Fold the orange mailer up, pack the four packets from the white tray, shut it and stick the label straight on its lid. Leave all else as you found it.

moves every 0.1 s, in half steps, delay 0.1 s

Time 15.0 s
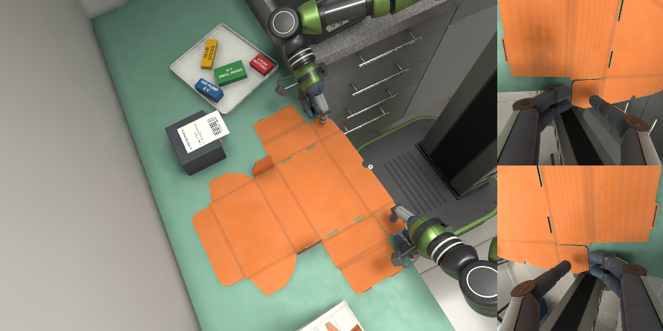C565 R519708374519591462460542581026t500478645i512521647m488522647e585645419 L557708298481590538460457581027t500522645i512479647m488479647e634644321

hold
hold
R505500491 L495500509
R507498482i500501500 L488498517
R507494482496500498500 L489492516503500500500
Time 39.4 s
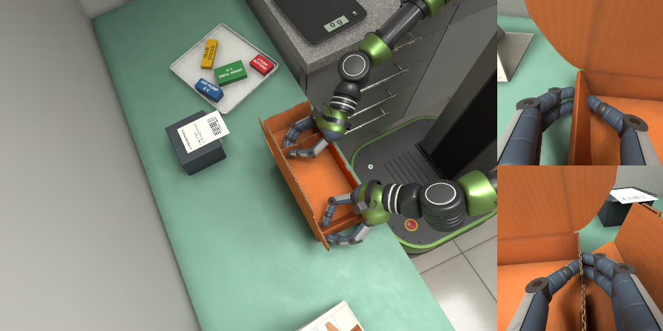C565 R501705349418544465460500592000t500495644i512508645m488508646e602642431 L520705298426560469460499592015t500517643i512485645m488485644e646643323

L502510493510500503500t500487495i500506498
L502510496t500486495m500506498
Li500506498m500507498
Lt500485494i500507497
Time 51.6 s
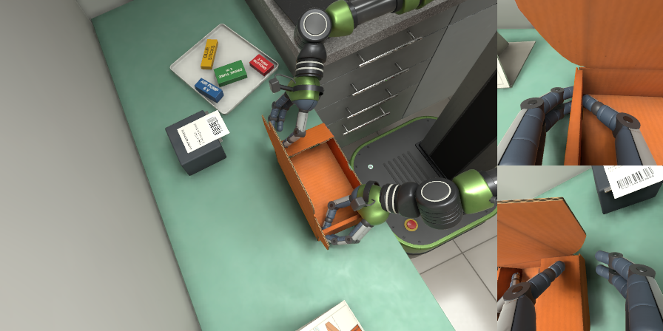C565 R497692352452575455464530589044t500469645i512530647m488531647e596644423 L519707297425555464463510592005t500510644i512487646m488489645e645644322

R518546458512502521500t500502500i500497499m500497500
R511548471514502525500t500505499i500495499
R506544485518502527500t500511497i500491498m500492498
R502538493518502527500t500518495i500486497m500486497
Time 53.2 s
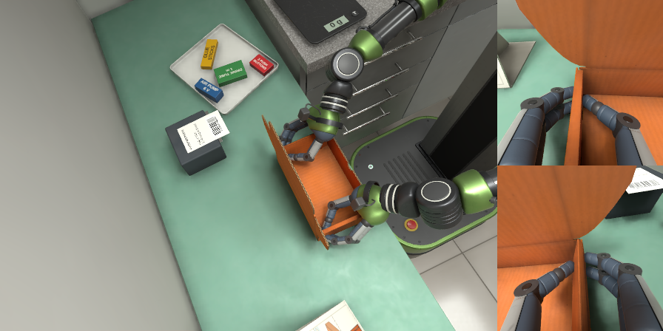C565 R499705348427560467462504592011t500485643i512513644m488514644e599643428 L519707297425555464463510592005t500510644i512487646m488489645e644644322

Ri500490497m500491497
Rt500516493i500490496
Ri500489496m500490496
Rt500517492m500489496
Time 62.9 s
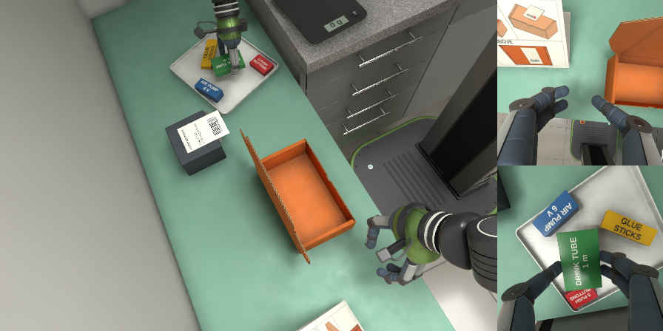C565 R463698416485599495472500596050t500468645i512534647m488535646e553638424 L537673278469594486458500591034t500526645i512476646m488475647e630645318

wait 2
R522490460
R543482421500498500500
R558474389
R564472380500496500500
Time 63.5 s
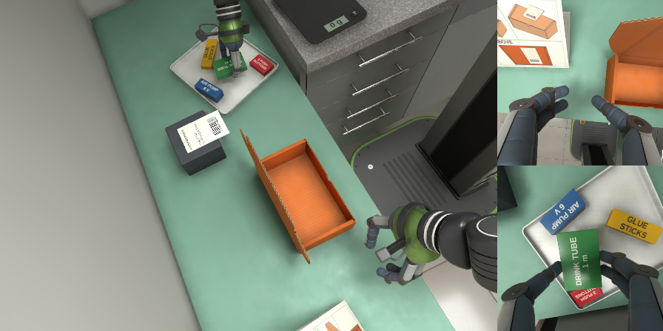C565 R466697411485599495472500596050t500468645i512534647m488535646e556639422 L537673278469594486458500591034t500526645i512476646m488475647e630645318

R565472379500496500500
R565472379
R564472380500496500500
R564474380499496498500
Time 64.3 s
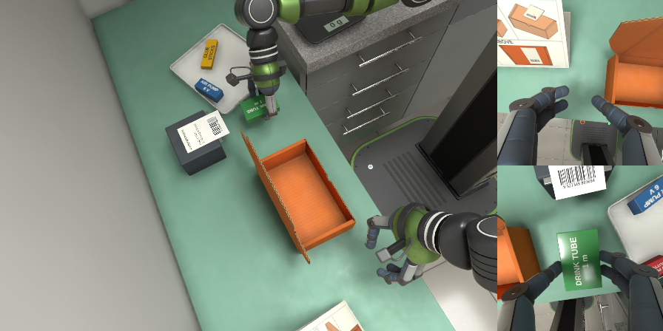C565 R487688371485599496468499595050t500468645i512534647m488535646e571643415 L537673278469594486458500591034t500526645i512476646m488475647e630645318

R559496374499496498500
R556498373497496500500
R555498374497496500500
R556498376498496501500
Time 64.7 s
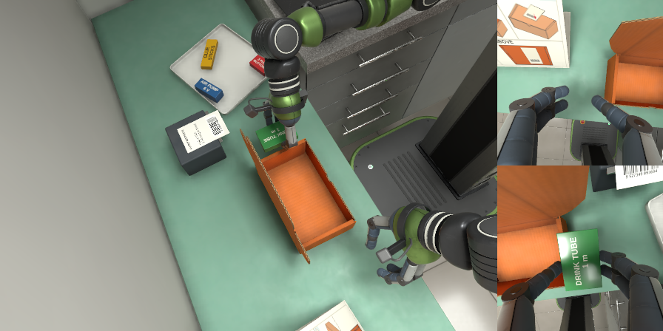C565 R496687350485599496466499594050t500468645i512534647m488535646e572643412 L537673278469594486458500591034t500526645i512476646m488475647e630645318

R555498374498496501500
R556498376497496500500
R552502384499496498500
R546508399499496498500
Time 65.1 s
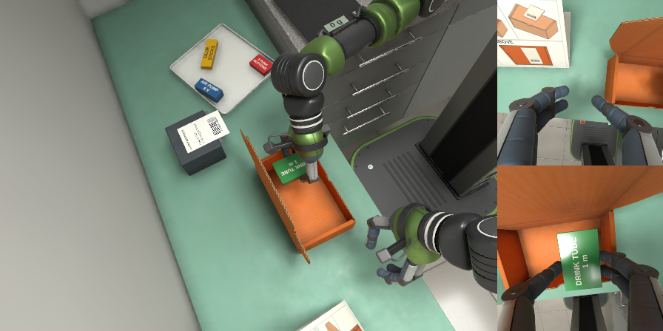C565 R505687329485599495464499593050t500468645i512534647m488535646e571642405 L537673278469594486458500591034t500526645i512476646m488475647e630645318

R534526423
R524546449498498501500
R512576473
R505598491
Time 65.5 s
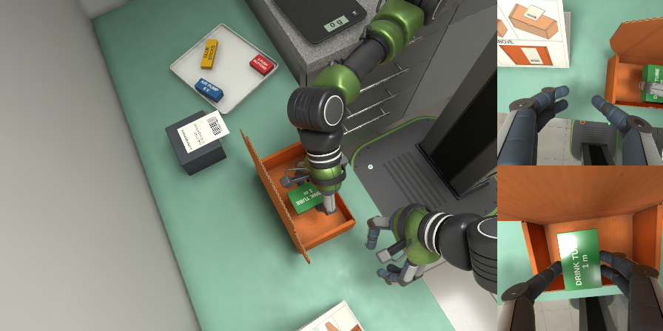C565 R511691314486599495462499593050t500468645i512534647m488535646e569641399 L537673278469594486458500591034t500526645i512476646m488475647e630645318

R502594499
R498574501
R498542501
R501520502t500508499i500491499m500495500
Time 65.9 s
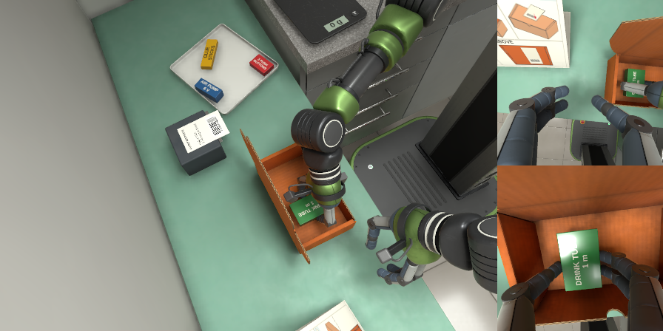C565 R512706312485599495462499592050t500468645i512534647m488535646e568640398 L537673278469594486458500591034t500526645i512476646m488475647e630645318

Rt500503500i500497500m500498500
Rt500499500i500501500m500501500
Rt500498500i500502500m500502500
Rt500497500i500503500m500503500
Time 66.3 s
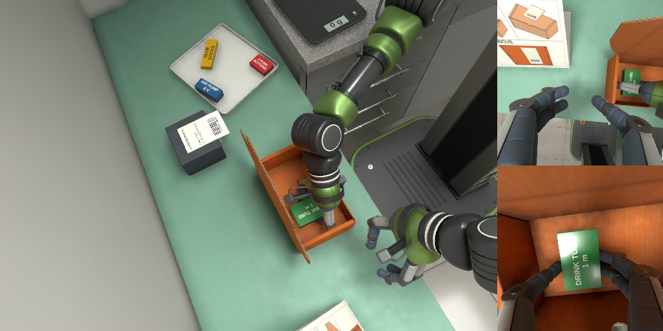C565 R512709312485599494462500592052t500467645i512535647m488536646e568640398 L537673278469594486458500591034t500526645i512476646m488475647e630645318

Rt500497500i500503500m500503500
hold
Rt500497500m500501500
Rm500499500
Rt500498500m500499500
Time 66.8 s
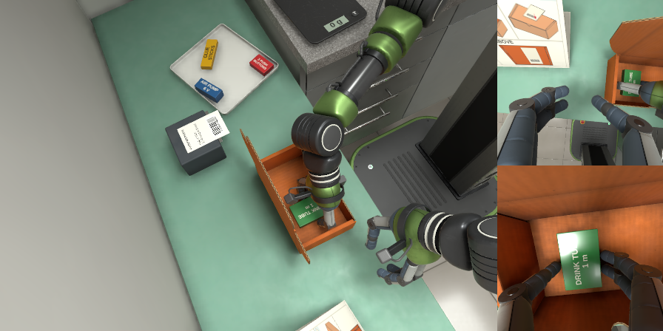C565 R512709312485599494462500592059t500462645i512538647m488539646e568640398 L537673278469594486458500591034t500526645i512476646m488475647e630645318

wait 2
R502454503
R505412506
R504386512
R503392520t500501500i500499499
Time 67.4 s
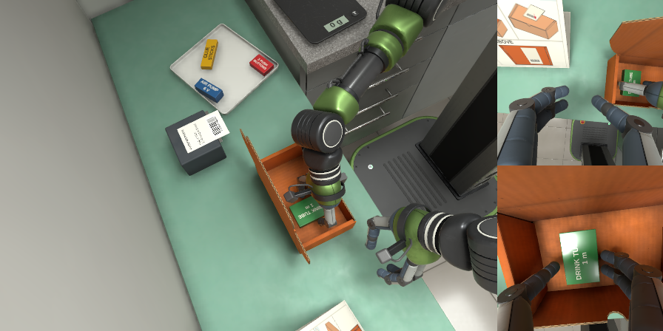C565 R512703312485599494462500592060t500461645i512538647m488538646e569640398 L537673278469594486458500591034t500526645i512476646m488475647e630645318

R494416535502508499500
R485440552503518498500
R471464578506528498500t500504500i500497500m500497500
R460482599506536498500t500503500
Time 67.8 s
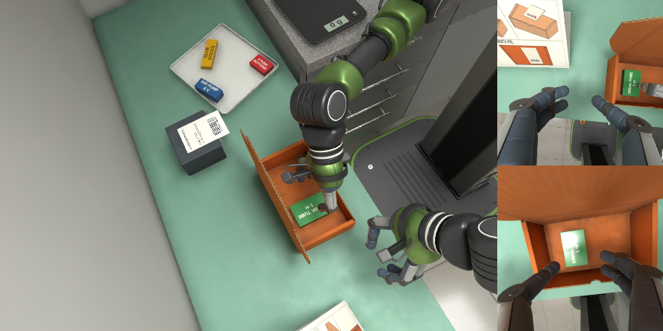C565 R511688317485599495465500594059t500462645i512537646m488538646e570641401 L537673278469594486458500591034t500526645i512476646m488475647e630645318

R455494615506540498500i500498500m500498500
R451498623507542499500t500506499i500495500m500495500
R449498628507544499500t500502500i500499500m500499500
R449500628507544499500t500505500i500496500m500496500
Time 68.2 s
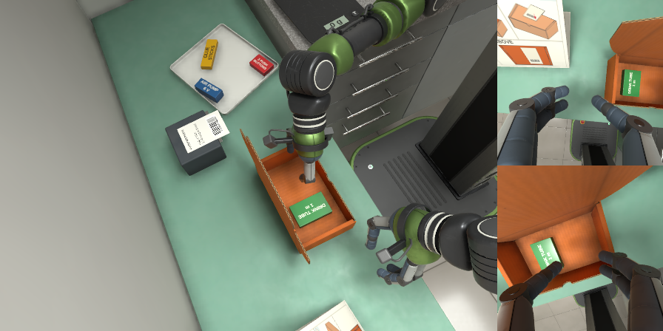C565 R504686335486599501486497599052t500465645i512534646m488535646e573643408 L537673278469594486458500591034t500526645i512476646m488475647e630645318

R452502628507544499500t500501500i500499500m500499500
R455504628507542499500t500505500i500496500m500496500
R462510631509542498500t500498500i500499500m500499500
R467516631509544498500
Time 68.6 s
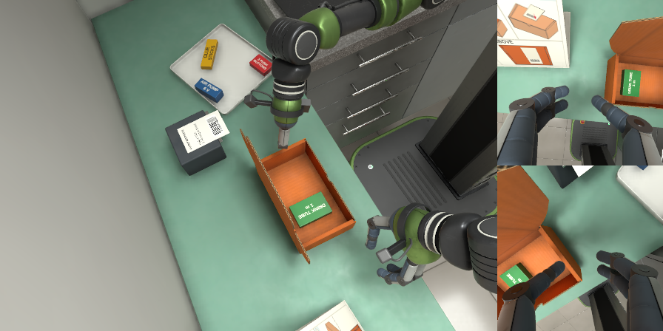C565 R495686356488599508511493599046t500469645i512532646m488532646e577644414 L537673278469594486458500591034t500526645i512476646m488475647e630645318

R474522634509544498500i500501500
R477524634507544499500
R479524633507542499500
R479524633507542499500
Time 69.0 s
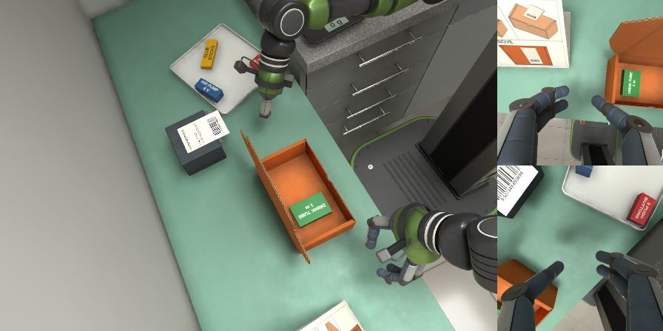C565 R490689378492599514535489593047t500467645i512531646m488532646e580644417 L537673278469594486458500591034t500526645i512476646m488475647e630645318

R479526633509542498500
R480526634509544498500
R480526634510544500500
R482524627507542499500
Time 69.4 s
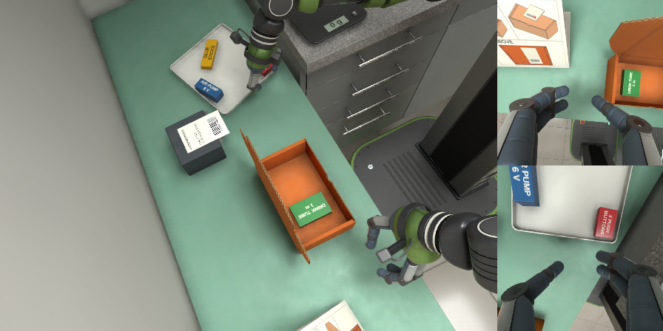C565 R486694400498598519557485581047t500467645i512531646m488532646e582644419 L537673278469594486458500591034t500526645i512476646m488475647e630645318

R487516591506528501500
hold
hold
hold
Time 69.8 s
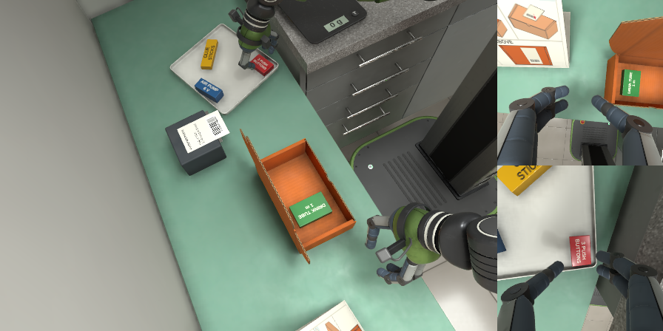C565 R484697417502597522571483569047t500467645i512531646m488532646e581644419 L537673278469594486458500591034t500526645i512476646m488475647e630645318

hold
R504524505498502504500
R506550511496502505500
R506562511496502505500
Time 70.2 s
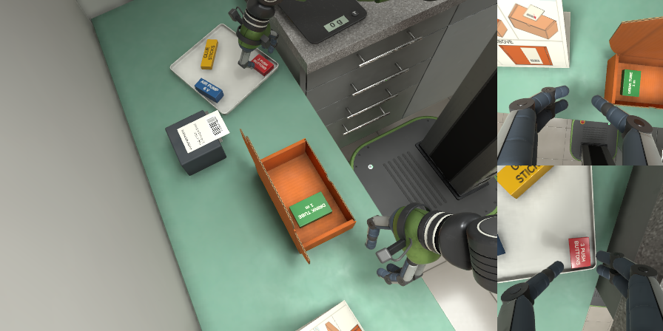C565 R484698417502597523571483568047t500467645i512531646m488532646e582644419 L537673278469594486458500591034t500526645i512476646m488475647e630645318

R504554505
R498534497496500505500
R491518492493500508500
R489512489485500514500
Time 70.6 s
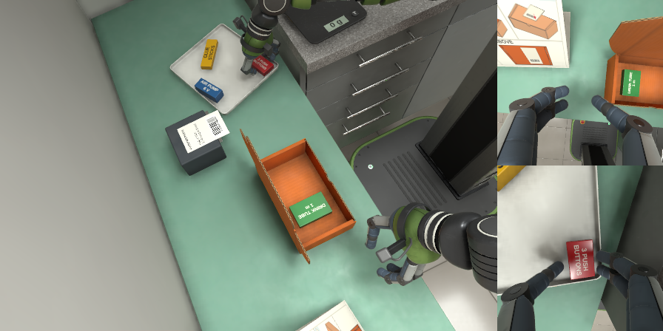C565 R484707418500598521572486568047t500467645i512531646m488532646e583644419 L537673278469594486458500591034t500526645i512476646m488475647e630645318

R493512491482500519500
R496508495485500517500
R499504498
hold
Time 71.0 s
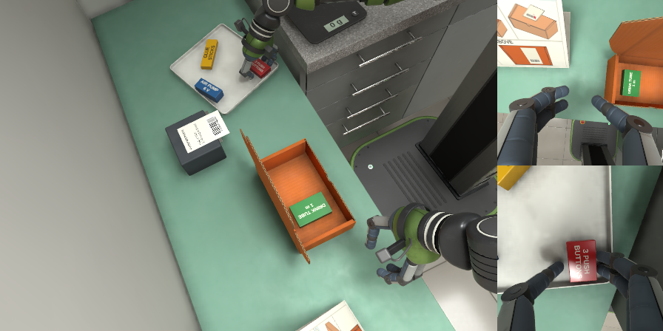C565 R482709417491599513573498569048t500467645i512532646m488532646e586645419 L537673278469594486458500591034t500526645i512476646m488475647e630645318

Rt500504500i500496500m500496500
R500502500
Rt500504500i500495500
Rt500504500i500496500m500496500
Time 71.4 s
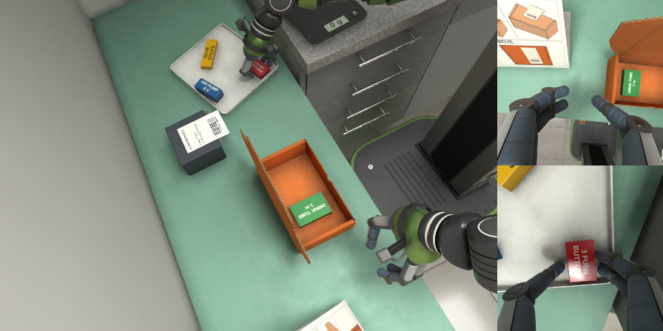C565 R482709416490599511573500569044t500470645i512529646m488532646e586645419 L537673278469594486458500591034t500526645i512476646m488475647e630644317

Rt500504500i500496500m500496500
Rt500504500i500496500
Rt500499500i500501500m500496500
Rm500496500
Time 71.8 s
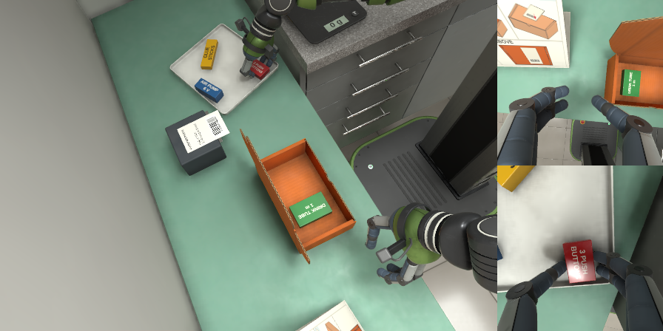C565 R482709416490599511573500569039t500473645i512527647m488530646e586645419 L537673278469594486458500591034t500526645i512476646m488475647e630645317

Rm500496500
Rt500501500i500499500m500500501
Rt500505499i500496499m500498500
Rt500509498i500493498m500495499
R503500500t500511497i500491498m500492499
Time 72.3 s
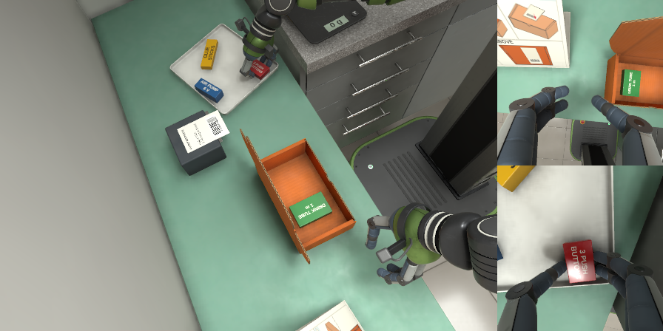C565 R482709416490599511573500569038t500473645i512527646m488529646e586645419 L537673278469594486458500591034t500526645i512476646m488475647e630645317

R503484500
R503464500i500490498m500492499
R501442502t500507498i500492498m500493498
R501432502t500506499i500493499m500495499
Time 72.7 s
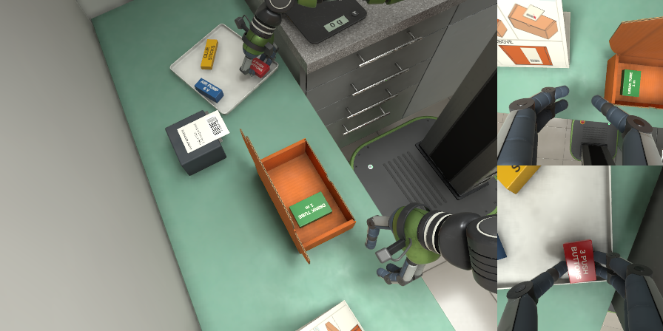C565 R482706416490599511573500569035t500475645i512526646m488527646e587645419 L537673278469594486458500591034t500526645i512476646m488475647e630645317

R503448500
R502470499
hold
hold
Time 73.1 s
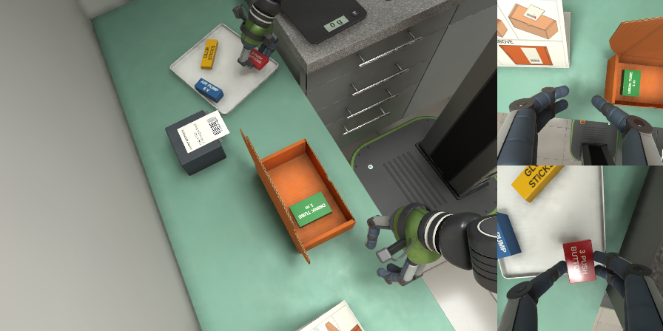C565 R482698416489599511573500569036t500474645i512526647m488527646e587645419 L537673278469594486458500591034t500526645i512476646m488475647e630645318

R501498502
hold
hold
R507490460500484500500
R513482419500468500500
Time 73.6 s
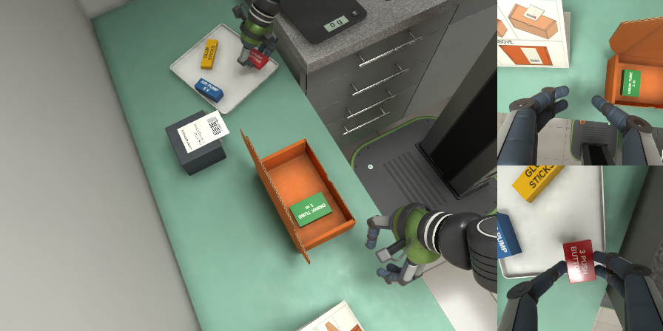C565 R482698416489599511572500569036t500474645i512526647m488527646e587645419 L537673278469594486458500591034t500526645i512476646m488475647e630645317

R519474384500456500500
R522472374500450500500
R521470373499450498500t500508498i500493498m500495499
R521470373499450498500t500509498i500492498m500494499
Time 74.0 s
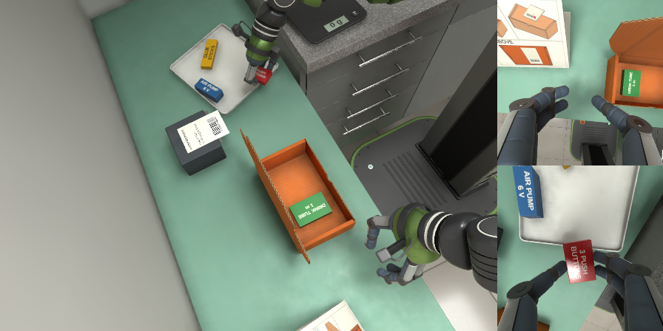C565 R485694398487599509554499584036t500474645i512526647m488527646e587645419 L537673278469594486458500591034t500526645i512476646m488475647e630645318

R519470374497450500500t500510497m500493498
R522472374497450500500
R525474375497450500500
R529480377500450500500i500491498
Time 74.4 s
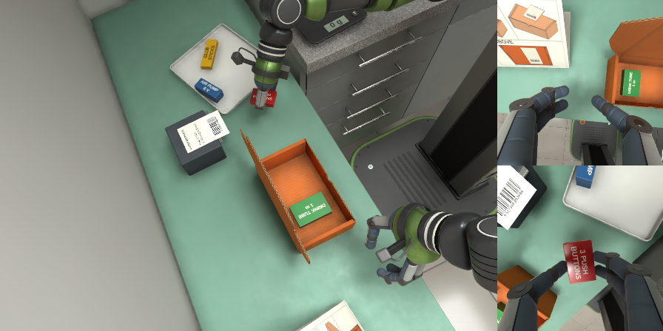C565 R488689377485599505528499596035t500475645i512526647m488527646e583644418 L537673278469594486458500591034t500526645i512476646m488475647e630645318

R537486378500450500500
R545492379500450500500
R551496380497450500500
R551498380497450500500
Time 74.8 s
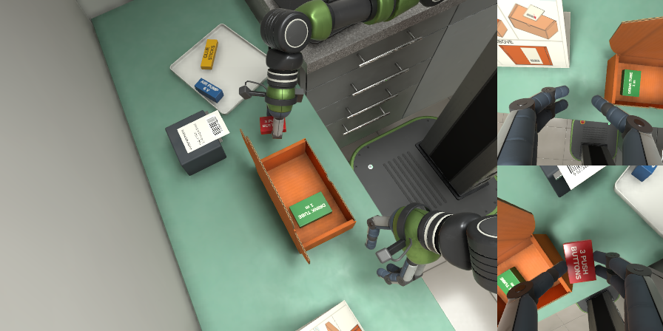C565 R493687356484599501499499600035t500475645i512526647m488527646e578644415 L537673278469594486458500591034t500526645i512476646m488475647e630645318

R550500385499450498500
R545506395499452498500
R536522416499464498500
R526542442499476498500
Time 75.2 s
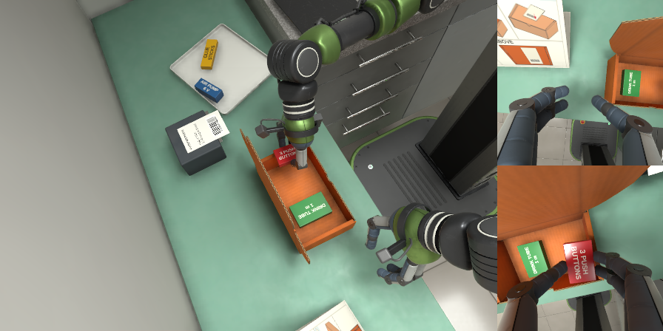C565 R501688337485599497471499596035t500475645i512526647m488527646e573643410 L537673278469594486458500591034t500526645i512476646m488475647e630645318

R514574466497488500500t500508498i500492498
R506598485t500506499i500493498m500495499
R502598496
R501580502t500507498
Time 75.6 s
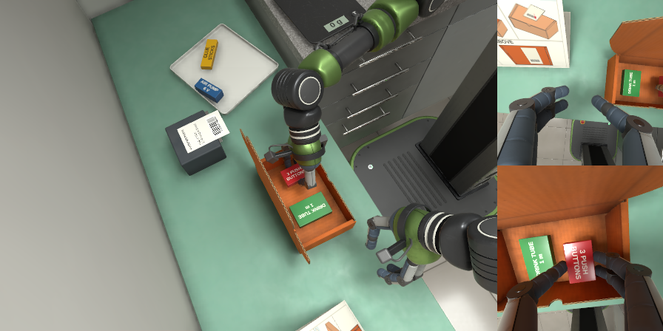C565 R504701331486599495464500593035t500474645i512526647m488527646e571642407 L537673278469594486458500591034t500526645i512476646m488475647e630645318

R501548502t500509498i500492498m500494499
Rt500507498i500494498m500495499
Rt500502500i500498500m500498500
Rt500499500i500501500m500501500
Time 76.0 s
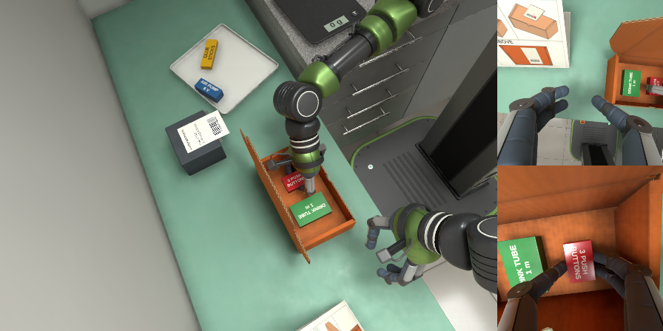C565 R504709331486599495464500593036t500474645i512526646m488527646e571642406 L537673278469594486458500591034t500526645i512476646m488475647e630645318

Rt500498500i500502500m500502500
Rt500497500i500503500m500504500
Rt500497500i500503500
Rt500497500m500503500
Ri500502500
hold
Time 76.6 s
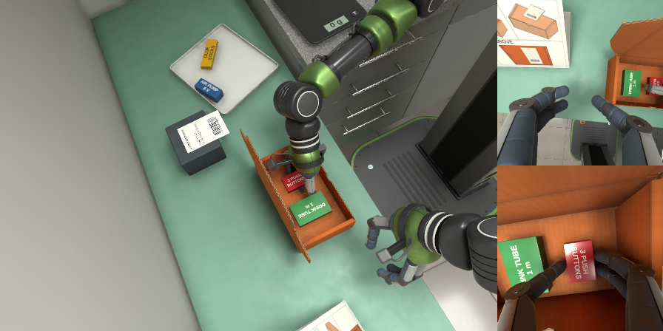C565 R504709331486599494464500593044t500469645i512530647m488531646e571642406 L537673278469594486458500591034t500526645i512476646m488475647e630645318

hold
Rt500499500
Ri500501500m500499500
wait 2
R504452502
R506408505
R504382512
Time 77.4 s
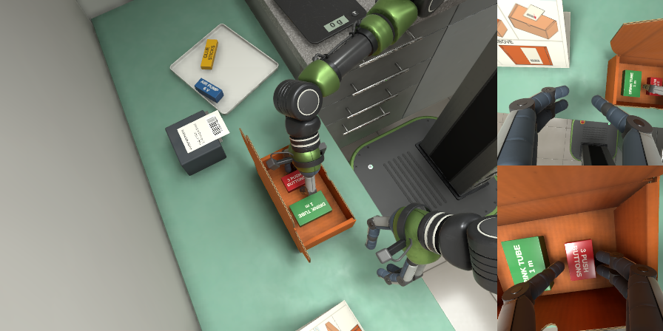C565 R504705331486599494464500593046t500468645i512531647m488531646e571642406 L537673278469594486458500591034t500526645i512476646m488475647e630645318

R503390523t500495500i500504500m500504500
R492416542502504499500t500491500i500508500m500508500
R482442562502510499500t500496500i500504500m500504500
R467468588500514500500t500491500i500510500m500510500
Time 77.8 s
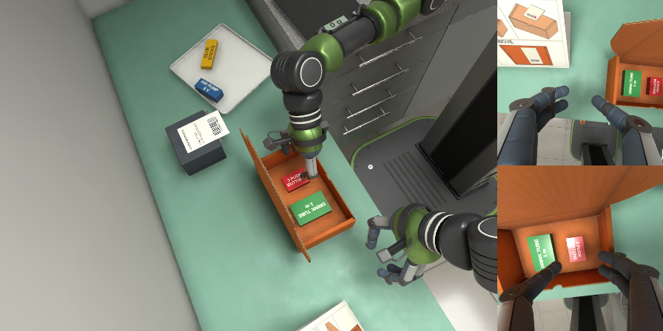C565 R503688335486599495465500594056t500462645i512536647m488536646e572643408 L537673278469594486458500591034t500526645i512476646m488475647e630645318

R459486610501516502500t500497500i500504500m500504500
R451496626501518502500t500489500i500511500m500512500
R446502633501518502500t500497500i500503500m500504500
R440506632501518502500t500490500i500510500m500510500
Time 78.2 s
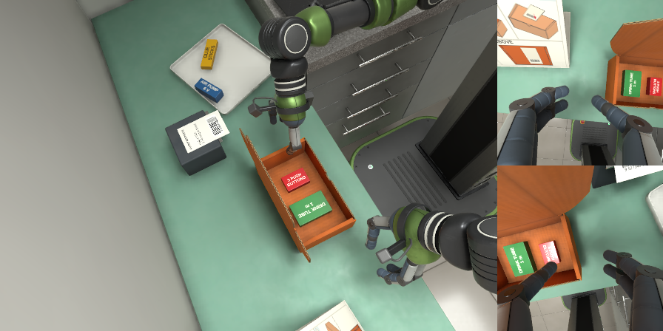C565 R496686353485599496474500597072t500455646i512544647m488544647e575644413 L537673278469594486458500591034t500526645i512476646m488475647e630645318

R435510629501520502500t500484500i500516500m500515500
R430512625501522502500t500485500
R427514625501522502500
R427514625501520502500
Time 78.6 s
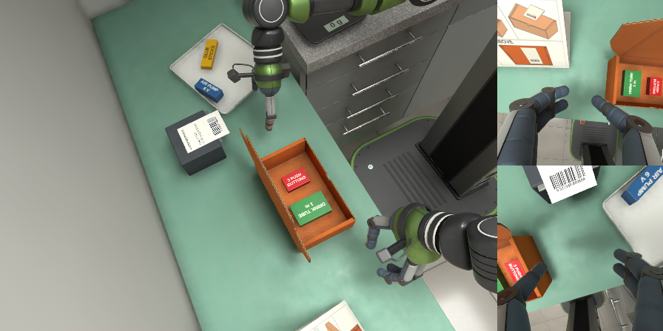C565 R485687374484599497485500599102t500440646i512559647m488558647e574644416 L537673278469594486458500591034t500526645i512476646m488475647e630645318

R427516625501520502500
R426514623501520502500
R426514623501520502500
R426514623501520502500
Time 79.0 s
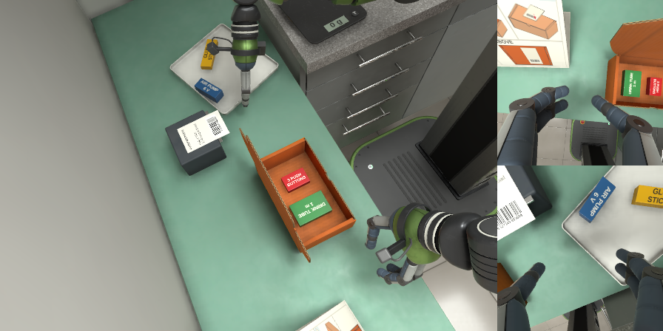C565 R472690395484599499497500600105t500438646i512560647m488560647e568643418 L537673278469594486458500591034t500526645i512476646m488475647e630645318

R426514623501518502500
R427514625501518502500
R427514625501520502500
R427514625501520502500
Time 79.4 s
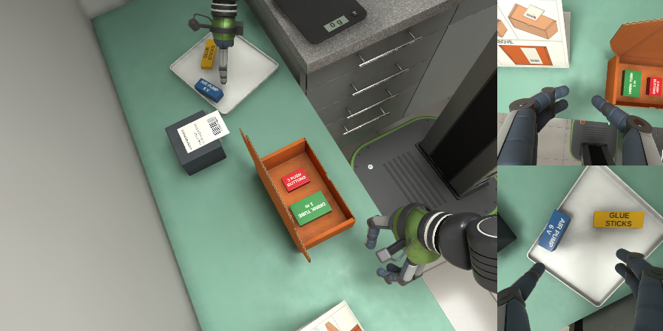C565 R460693416483599501507500600105t500438646i512560647m488560647e558640422 L537673278469594486458500591034t500526645i512476646m488475647e630645318

R431514617501520502500
R451508584
hold
R494498515
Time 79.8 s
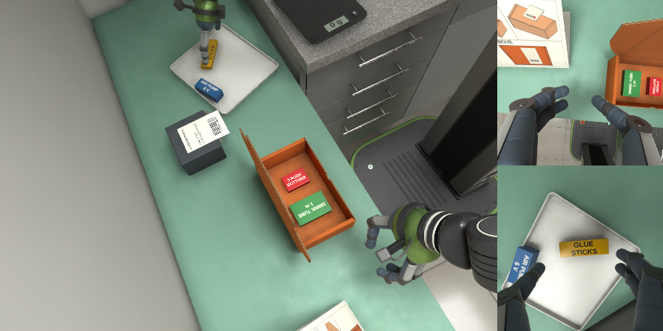C565 R449696433483599502517500599105t500438646i512560647m488560647e546635429 L537673278469594486458500591034t500526645i512476646m488475647e630645318

hold
hold
hold
hold
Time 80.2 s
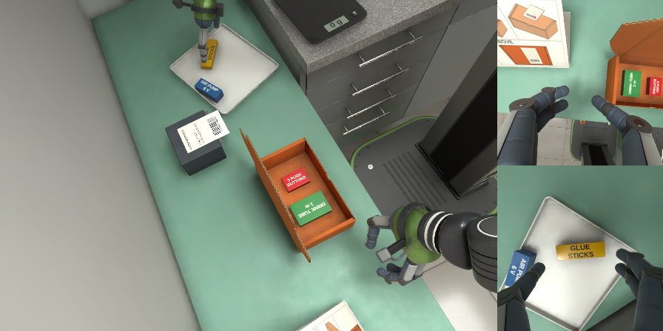C565 R448695434483598503517500598105t500438646i512560647m488560647e545634429 L537673278469594486458500591034t500526645i512476646m488475647e630645318

R493532501502500506500
R484564499503500513500
R484578499
R492566499
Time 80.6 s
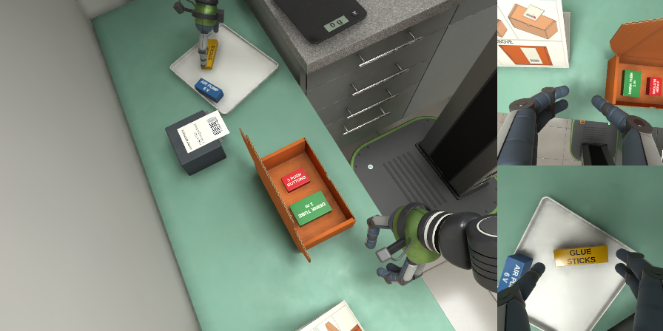C565 R446702434479598504517500598105t500438646i512560647m488560647e544634429 L537673278469594486458500591034t500526645i512476646m488475647e630645318

R497540500
R503520500
hold
Rt500504500i500497500m500496500
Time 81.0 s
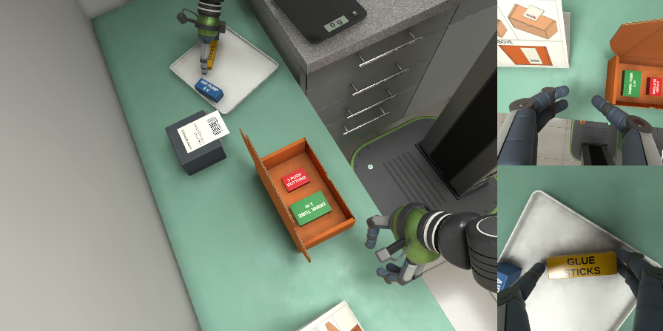C565 R445709434477597504517500598105t500438646i512560647m488560647e543633430 L537673278469594486458500591034t500526645i512476646m488475647e630645318

Rt500505500i500496500m500495500
Ri500496500m500495500
Rt500505500i500496500m500494500
Rt500499500i500501500m500494501
Rt500501500i500499500m500498501
Rt500506501i500496501m500495501
Rt500511501i500492501m500492501
